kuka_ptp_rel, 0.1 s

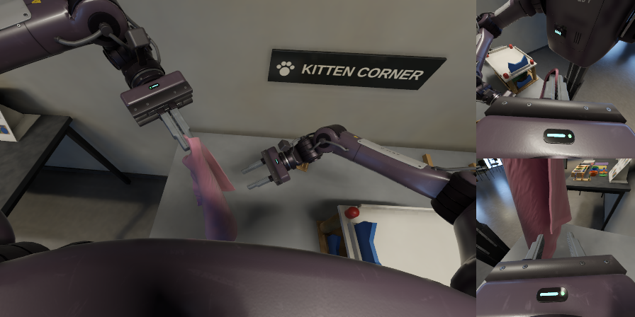R joints 56 40 -83 85 -51 41 18, 399 0 309, -36 85 -38, 92 40 2, 46. L joints 107 56 -99 109 -77 78 16, 322 117 599, -69 -62 -37, -67 75 0, 3. Torso joints 943. Base. Camera 125 7 879, 52 5 -85, 10 -100 0

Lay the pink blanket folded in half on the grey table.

R: PTP_REL {A1 -2.42, A2 1.01, A3 1.23, A4 1.33, A5 2.08, A6 -0.62, A7 0.99}
L: GRIP(0.0)
